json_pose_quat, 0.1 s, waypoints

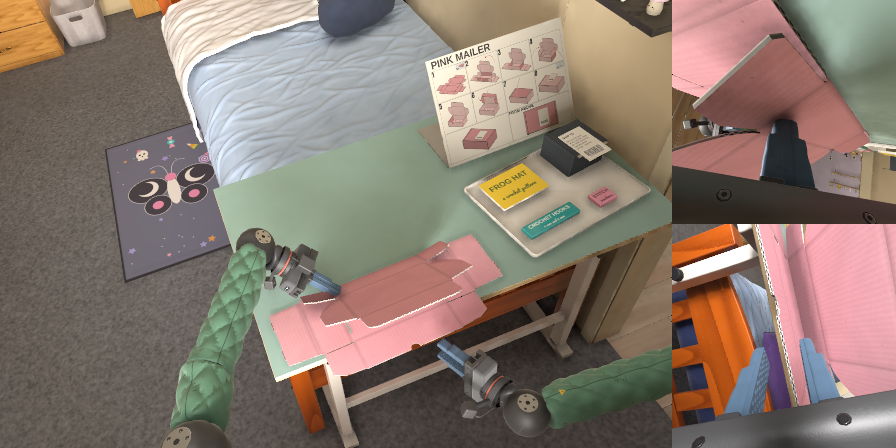R 631 -1 7, 93 35 -11, 12 0 99, 30. L 855 165 46, -50 -66 -56, 79 -61 2, 0. Base. Camera 123 327 1129, 64 -16 -75, -36 -93 -10
{"right": {"position": [0.631, -0.001, 0.007], "rotation": [0.366, 0.438, 0.604, 0.556], "gripper": 0.030}, "left": {"position": [0.855, 0.165, 0.046], "rotation": [0.214, 0.793, 0.388, -0.418], "gripper": 0.000}, "base": [0.000, 0.000, 0.000]}

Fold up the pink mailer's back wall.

{"right": {"position": [0.632, -0.001, 0.007]}, "left": {"position": [0.848, 0.164, 0.027], "rotation": [0.204, 0.796, 0.391, -0.414]}, "base": [0.000, 0.001, 0.000]}
